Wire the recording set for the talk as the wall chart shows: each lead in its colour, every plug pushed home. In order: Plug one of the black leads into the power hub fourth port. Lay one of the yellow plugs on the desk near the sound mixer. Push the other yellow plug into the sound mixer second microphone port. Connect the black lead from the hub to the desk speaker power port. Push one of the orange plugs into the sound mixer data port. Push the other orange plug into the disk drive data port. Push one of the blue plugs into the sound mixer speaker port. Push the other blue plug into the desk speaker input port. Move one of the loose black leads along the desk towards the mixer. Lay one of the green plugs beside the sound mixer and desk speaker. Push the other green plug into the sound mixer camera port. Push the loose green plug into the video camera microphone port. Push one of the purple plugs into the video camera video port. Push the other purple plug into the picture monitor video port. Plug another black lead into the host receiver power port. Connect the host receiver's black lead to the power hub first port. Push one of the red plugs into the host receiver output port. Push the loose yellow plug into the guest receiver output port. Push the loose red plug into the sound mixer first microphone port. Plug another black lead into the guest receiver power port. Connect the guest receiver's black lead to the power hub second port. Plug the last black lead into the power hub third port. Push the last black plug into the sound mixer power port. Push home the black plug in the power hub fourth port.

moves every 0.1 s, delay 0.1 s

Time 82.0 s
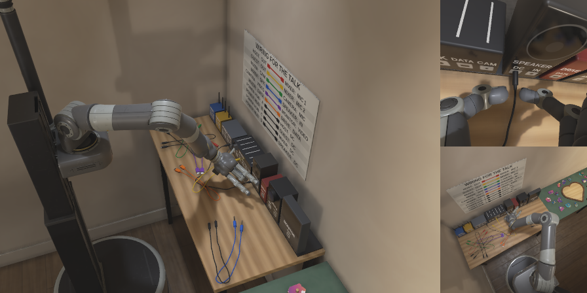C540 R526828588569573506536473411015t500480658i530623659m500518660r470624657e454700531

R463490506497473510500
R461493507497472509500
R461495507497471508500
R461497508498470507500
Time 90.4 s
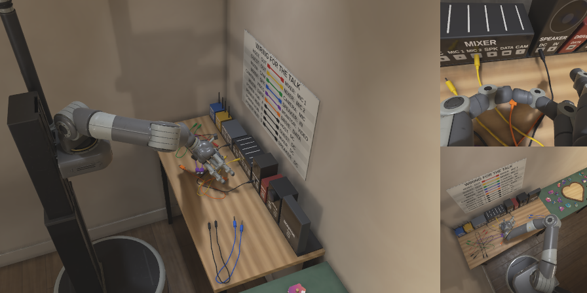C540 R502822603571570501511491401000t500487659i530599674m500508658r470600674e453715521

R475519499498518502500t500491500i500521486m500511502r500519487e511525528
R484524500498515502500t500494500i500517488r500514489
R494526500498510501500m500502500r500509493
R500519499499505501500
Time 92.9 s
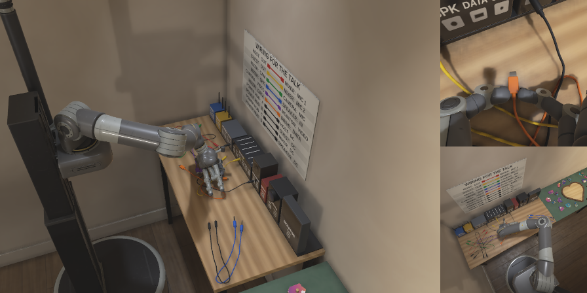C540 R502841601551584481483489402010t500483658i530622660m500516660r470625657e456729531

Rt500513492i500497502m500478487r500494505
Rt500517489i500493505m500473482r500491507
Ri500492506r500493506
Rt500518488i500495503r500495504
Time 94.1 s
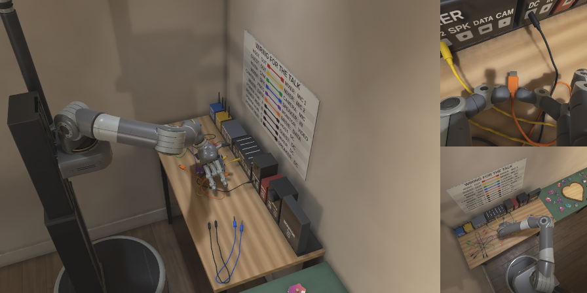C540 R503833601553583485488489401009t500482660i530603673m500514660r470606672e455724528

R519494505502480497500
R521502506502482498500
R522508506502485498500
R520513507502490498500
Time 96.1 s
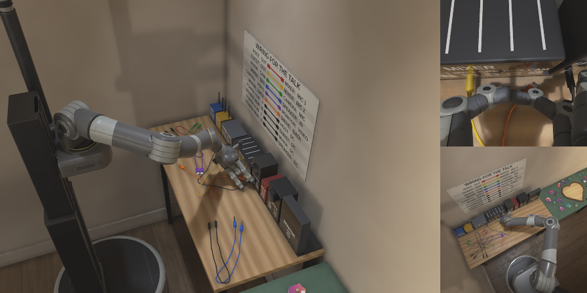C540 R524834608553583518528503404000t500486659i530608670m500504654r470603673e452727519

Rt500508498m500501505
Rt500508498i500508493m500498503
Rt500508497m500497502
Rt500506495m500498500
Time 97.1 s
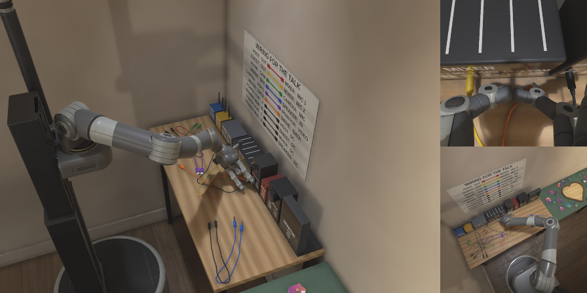C540 R524834608554583518528502404000t500488660i530619662m500507659r470617664e452727519

R494498494497507500500i500499501r500501499
R491497491495513501500
R489497487493518502500t500503497i500503498m500499500r500502498
R489500489494517502500t500499498i500503497m500503501r500503497e506498516
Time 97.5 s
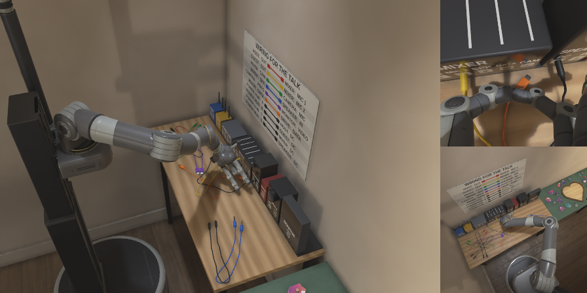C540 R520833604554584502510496401000t500488660i530617664m500507658r470614666e454724523

R492503492495512501500t500492498i500505495m500511501r500508493
R496504495497507501500t500486500i500507493m500516502r500509493
Rt500488500i500507494m500514501
hold
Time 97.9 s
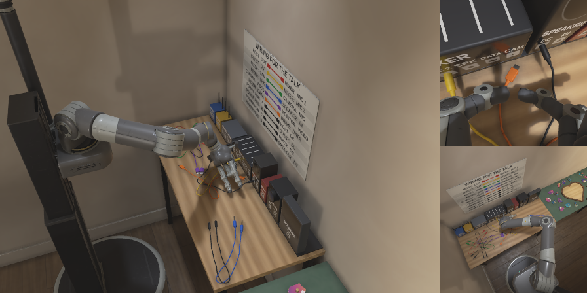C540 R518834602553585493498493400017t500479659i530622659m500519660r470617664e455725526

Rt500497499m500503500r500505496
R501500500r500504496
R509505499500499500500m500499500
R517511499500498500500r500504496
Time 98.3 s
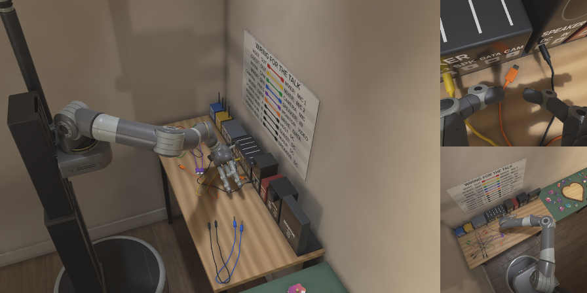C540 R520835601553585493499492400026t500474658i530625656m500524660r470621660e455725527

R518515499t500501500
R514516500500499500500m500499500
R508513500e500514503
R503510500
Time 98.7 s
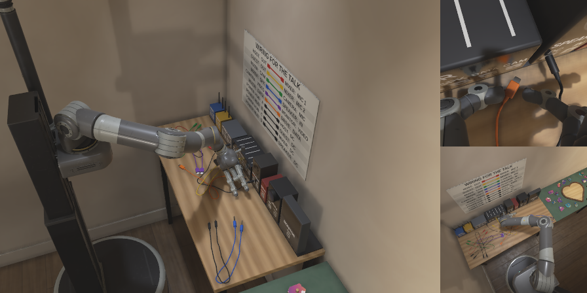C540 R526841601553585493500492400025t500475658i530625656m500523660r470621660e455729529

R500508499
R499508498t500501502m500497500r500503497
R499507498t500502502m500495500
R499507498499500500500t500501503m500495500
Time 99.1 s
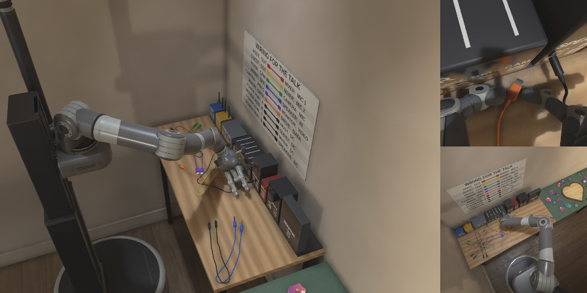C540 R526842602553585494500493400020t500478655i530625656m500521660r470621660e455731529

Rm500495500
Rt500500504m500499500
hold
Rt500498502i500499501m500495498
Rt500498502i500496503m500494497r500502498
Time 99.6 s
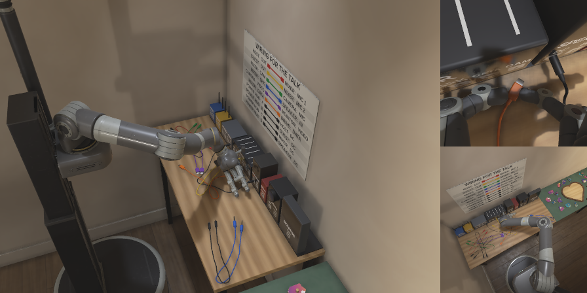C540 R526842602553584494500492400015t500480655i530625657m500518660r470620661e455731530

Rt500499502i500495505r500501499
Ri500495504
Ri500496503m500496499
Ri500497502r500502498
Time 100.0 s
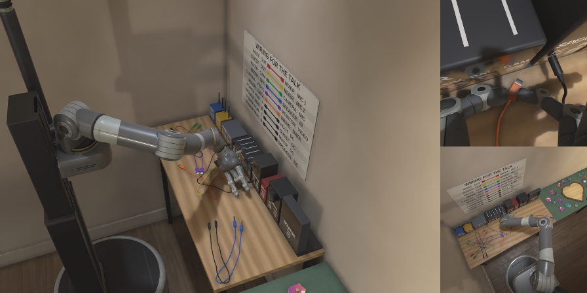C540 R526842601553584494500492400012t500480654i530618662m500515659r470618663e455731529

hold
R499505499
R496499498500498500500
R492491497500495500500
R484486494500488500500t500501501i500499501m500496499r500504497
R477486493500482500500t500503500i500498502m500495499r500503497e489484468
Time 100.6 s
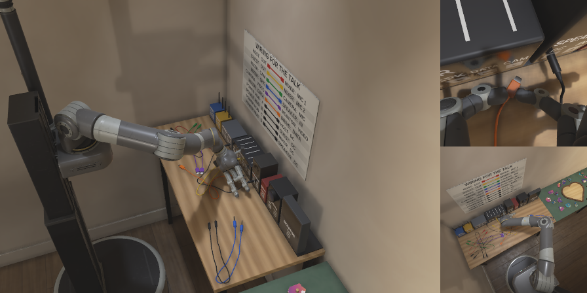C540 R524839601554584497506492401010t500479656i530618662m500512658r470616664e454727524

R473496491500480500500t500502501i500507494m500500502r500508493e486490465
R474506492500481500500t500505501m500498502
R483509495500487500500m500497502
R493506498t500505501
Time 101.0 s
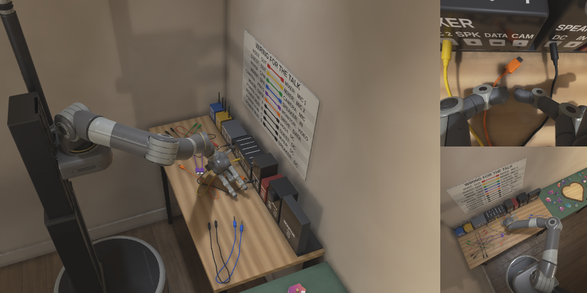C540 R514838598553584510532492406005t500482657i530622659m500510659r470620662e450724514

R499503500500499501500t500505500
Rt500505500
Rt500505500
Rt500501499m500497498r500504496
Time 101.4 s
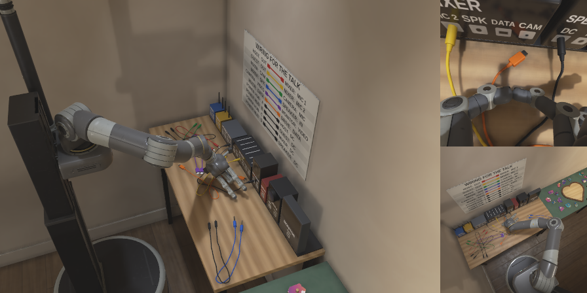C540 R512840598552585513536492407000t500487658i530625657m500507661r470622660e449724512

R500495500500502500500t500499499m500498498
R500489501500505501500t500495499m500504499
R502486504499510503500t500492500m500510500r500504496
R506487506498516505500t500496500m500507500
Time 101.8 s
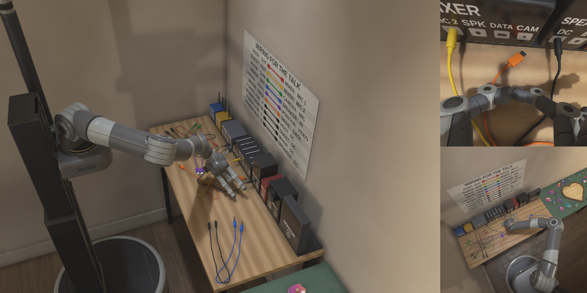C540 R512837598552585511533492406000t500486658i530625657m500508660r470622660e449722513

R510491508499519506500t500494500m500508500e512492529
R512494509499520506500t500489500m500512500e511497529
R510498508499518505500e510502528
R508502507499513503500
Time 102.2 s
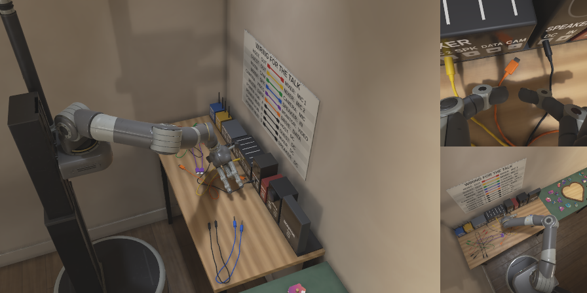C540 R516833600546589497507493401018t500479658i530625657m500519660r470622660e454719524

R505504504500508502500
hold
hold
hold
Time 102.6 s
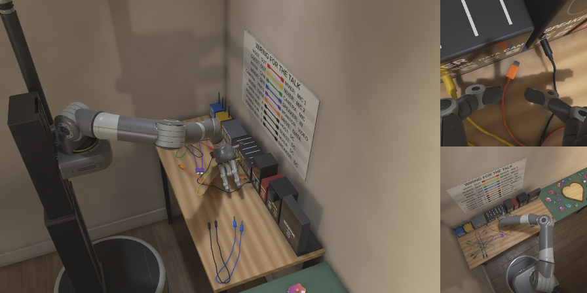C540 R518834602542590491494493400032t500471657i530625657m500526660r470622660e456720531

R502501500
R510506499
R518511498499499500500
R518515498
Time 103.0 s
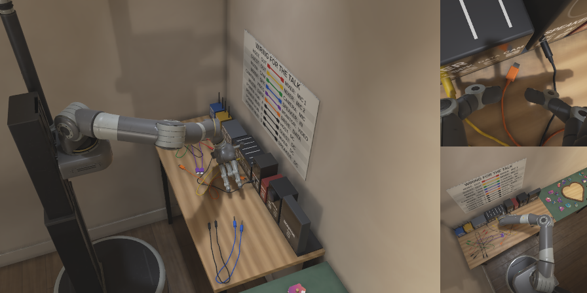C540 R521836602542590490494492400032t500471658i530625657m500527660r470622660e457722533

R513516499
R507513500e500515502
R503510500e500511501
R501507499
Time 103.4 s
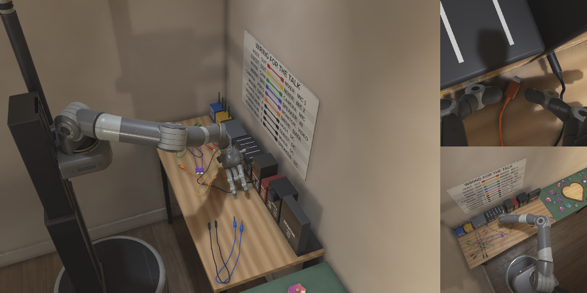C540 R526842601541590490495491401032t500471658i530625657m500527660r470622660e457728535

hold
R499501500
hold
hold
